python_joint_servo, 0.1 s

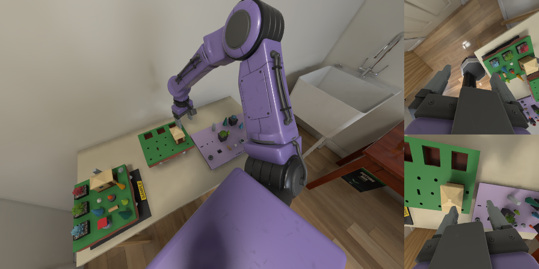R joints 143 21 1 101 -12 -51 16, 507 -333 192, 0 0 -100, 6 -100 0, 69. L joints 153 85 46 117 55 132 -167, 400 389 342, 0 0 -100, 50 -87 0, 94. Torso joints 830. Base. Head -45 53. Camera 103 -53 718, 42 -43 -80, -71 -70 0
right.servo_j([2.498, 0.364, 0.014, 1.756, -0.204, -0.886, 0.287])
right.gripper.move(0.069)
left.servo_j([2.668, 1.478, 0.806, 2.034, 0.952, 2.306, -2.918])
left.gripper.move(0.094)
torso.move(0.830)
base.move(0.000, 0.000, 0.000)
head.move(-0.792, 0.924)

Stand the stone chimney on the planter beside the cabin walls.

right.servo_j([2.514, 0.480, 0.001, 1.770, -0.327, -0.897, 0.107])
left.servo_j([2.667, 1.478, 0.806, 2.035, 0.952, 2.305, -2.916])
